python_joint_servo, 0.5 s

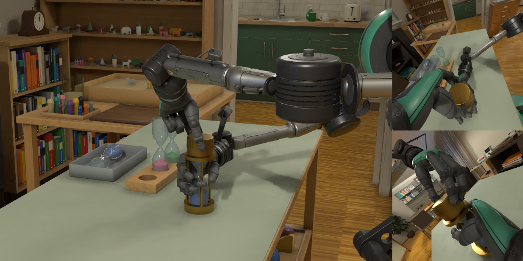R joints 24 48 -31 93 139 -44 -15, 492 -107 84, -24 95 -17, 96 26 9, 19, tips 15 30 123, 20 80 126, 3 48 125, -13 62 121, -27 67 109. L joints 96 4 -88 56 123 -69 -29, 503 -141 157, -37 -3 -93, -14 99 2, 52, tips 14 -12 124, 24 -80 126, 6 -79 125, -10 -42 56, -22 -42 51. Torso joints 214. Base. Camera 522 1044 477, -1 -97 -24, -100 1 1
right.servo_j([0.421, 0.832, -0.548, 1.615, 2.423, -0.776, -0.269])
right.gripper.move(0.019)
right.move_thumb(0.015, 0.030, 0.123)
right.move_index(0.020, 0.080, 0.126)
right.move_middle(0.003, 0.048, 0.125)
right.move_ring(-0.013, 0.062, 0.121)
right.move_little(-0.027, 0.067, 0.109)
left.servo_j([1.682, 0.069, -1.531, 0.978, 2.139, -1.202, -0.507])
left.gripper.move(0.052)
left.move_thumb(0.014, -0.012, 0.124)
left.move_index(0.024, -0.080, 0.126)
left.move_middle(0.006, -0.079, 0.125)
left.move_ring(-0.010, -0.042, 0.056)
left.move_little(-0.022, -0.042, 0.051)
torso.move(0.214)
base.move(0.000, 0.000, 0.000)

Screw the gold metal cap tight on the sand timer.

right.servo_j([0.081, 0.806, -0.462, 2.014, 2.372, 0.130, -0.311])
right.gripper.move(0.002)
right.move_thumb(0.014, 0.039, 0.121)
right.move_index(0.021, 0.079, 0.126)
right.move_middle(0.005, 0.035, 0.118)
right.move_ring(-0.013, 0.061, 0.121)
right.move_little(-0.028, 0.067, 0.109)
left.servo_j([1.980, 0.294, -1.910, 1.565, 1.789, -0.590, 0.636])
left.gripper.move(0.063)
left.move_thumb(0.015, -0.007, 0.124)
left.move_index(0.024, -0.085, 0.125)
left.move_middle(0.006, -0.085, 0.125)
left.move_ring(-0.010, -0.041, 0.059)
left.move_little(-0.022, -0.041, 0.054)
